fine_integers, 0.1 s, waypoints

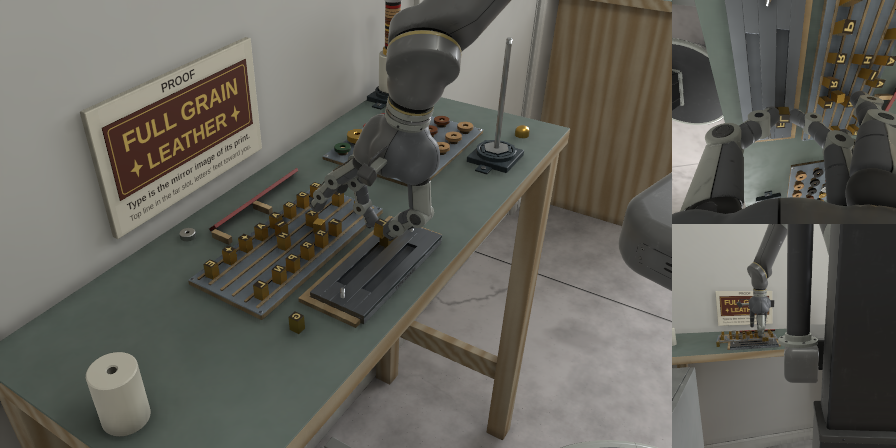R 430 321 66, 20 5 -98, 94 26 21, 11, tips 0 -18 176, 30 95 176, 0 16 178, -30 94 176. Base. Camera -170 885 631, 64 -51 -57, -64 -77 -3
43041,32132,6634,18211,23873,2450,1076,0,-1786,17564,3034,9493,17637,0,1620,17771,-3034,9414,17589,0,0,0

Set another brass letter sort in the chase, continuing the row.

43173,32290,6038,18210,23873,2447,0,0,-889,17230,3034,9491,17561,0,316,17235,-3034,9425,17580,0,0,0
